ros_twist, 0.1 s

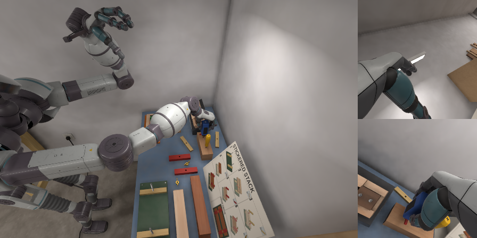R 989 156 176, -1 0 -100, 100 -1 -1, 36, tips 22 28 153, 33 84 155, 9 85 154. L 616 84 755, 71 -46 -54, -38 40 -83, 119, tips 21 14 152, 30 -130 154, 6 -130 154. Base. Camera 757 -544 962, 6 71 -70, 99 -10 -1

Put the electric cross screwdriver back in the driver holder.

right_twist: {linear: {x: 0.000, y: 0.000, z: 0.000}, angular: {x: 0.00, y: 0.00, z: 0.00}}
right_gripper: {position: 0.023}
right_thumb: {thumb_x: -0.010, thumb_y: -0.140, thumb_z: 0.030}
right_index: {index_x: 0.000, index_y: 0.060, index_z: 0.020}
right_middle: {middle_x: 0.000, middle_y: 0.050, middle_z: 0.020}
left_twist: {linear: {x: 0.000, y: 0.000, z: 0.000}, angular: {x: 0.00, y: 0.00, z: 0.00}}
left_gripper: {position: 0.119}
left_thumb: {thumb_x: 0.000, thumb_y: 0.000, thumb_z: 0.000}
left_index: {index_x: 0.000, index_y: 0.000, index_z: 0.000}
left_middle: {middle_x: 0.000, middle_y: 0.000, middle_z: 0.000}
cmd_vel: {linear: {x: 0.000, y: 0.000}, angular: {z: 0.00}}
